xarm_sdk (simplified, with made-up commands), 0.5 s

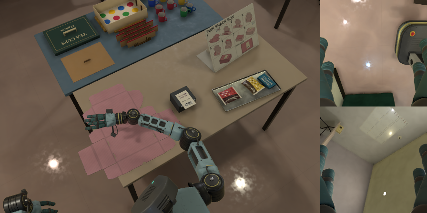R 629 119 1031, 30 95 8, -62 13 77, 112, tips 19 -66 131, 19 66 131, -19 66 131, -19 -66 131. L 344 473 942, 0 0 -100, 0 -100 0, 112, tips 19 66 131, 19 -66 131, -19 -66 131, -19 66 131. Base. Camera -121 79 2224, 47 -22 -85, -46 -89 -2
right.set_servo_cartesian([629.3, 118.6, 1030.6, 84.2, 39.3, 159.0])
right.set_gripper_position(850)
right.move_thumb(18.6, -65.9, 131.1)
right.move_index(18.6, 65.8, 131.2)
right.move_middle(-18.6, 65.9, 131.1)
right.move_ring(-18.6, -65.8, 131.2)
left.set_servo_cartesian([344.3, 472.6, 942.4, 179.9, 0.1, -0.1])
left.set_gripper_position(850)
left.move_thumb(18.6, 66.1, 131.1)
left.move_index(18.6, -66.2, 131.0)
left.move_middle(-18.6, -66.1, 131.0)
left.move_ring(-18.6, 66.1, 131.0)
base.move(0.0, 0.0, 0.0)

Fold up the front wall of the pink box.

right.set_servo_cartesian([687.5, -6.1, 890.5, 101.8, 21.7, 119.0])
right.move_thumb(18.6, -65.8, 131.2)
right.move_index(18.6, 65.7, 131.2)
right.move_middle(-18.6, 65.7, 131.2)
right.move_ring(-18.6, -65.7, 131.2)
left.set_servo_cartesian([344.1, 472.8, 942.2, 179.9, 0.1, -0.1])
base.move(0.1, -0.1, 0.0)
